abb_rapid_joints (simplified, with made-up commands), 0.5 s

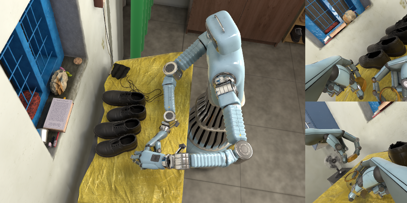R joints 83 -12 -79 64 -15 -26 151, 419 493 767, -42 83 -37, 88 47 6, 44, tips 16 62 128, 26 121 128, 7 123 128, -10 65 58, -22 62 51. L joints -20 78 47 92 105 -59 -30, 484 532 840, 1 0 -100, -97 25 -1, 37, tips 16 -62 127, 27 -116 128, 6 -116 128, -10 -64 58, -22 -62 51. Torso joints 198. Camera 518 1062 2195, -4 -55 -84, -100 -4 7
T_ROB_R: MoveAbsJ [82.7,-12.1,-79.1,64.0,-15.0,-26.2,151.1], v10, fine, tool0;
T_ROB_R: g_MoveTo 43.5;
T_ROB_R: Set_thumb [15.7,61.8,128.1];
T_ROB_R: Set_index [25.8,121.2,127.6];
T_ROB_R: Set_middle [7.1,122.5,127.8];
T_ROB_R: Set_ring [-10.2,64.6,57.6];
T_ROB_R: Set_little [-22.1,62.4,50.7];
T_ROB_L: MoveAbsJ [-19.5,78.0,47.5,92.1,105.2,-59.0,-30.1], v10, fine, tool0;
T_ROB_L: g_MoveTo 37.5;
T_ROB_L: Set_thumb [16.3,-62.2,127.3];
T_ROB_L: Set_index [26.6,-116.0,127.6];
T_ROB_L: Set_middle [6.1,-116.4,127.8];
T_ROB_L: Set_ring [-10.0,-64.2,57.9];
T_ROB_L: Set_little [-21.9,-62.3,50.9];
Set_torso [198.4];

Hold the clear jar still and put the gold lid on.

T_ROB_R: MoveAbsJ [82.7,-12.1,-79.2,64.1,-14.9,-26.4,151.1], v10, fine, tool0;
T_ROB_R: g_MoveTo 28.9;
T_ROB_R: Set_thumb [17.3,79.0,125.2];
T_ROB_R: Set_index [24.5,105.1,125.4];
T_ROB_R: Set_middle [6.5,105.3,124.3];
T_ROB_R: Set_ring [-10.6,65.1,57.5];
T_ROB_R: Set_little [-21.5,62.3,50.4];
T_ROB_L: MoveAbsJ [-26.9,68.7,58.6,105.1,104.0,-65.0,-28.4], v150, fine, tool0;
T_ROB_L: g_MoveTo 22.6;
T_ROB_L: Set_thumb [17.9,-78.2,125.0];
T_ROB_L: Set_index [24.7,-103.2,125.6];
T_ROB_L: Set_middle [6.0,-104.0,125.4];
T_ROB_L: Set_ring [-10.5,-64.6,58.0];
T_ROB_L: Set_little [-21.2,-62.3,50.6];
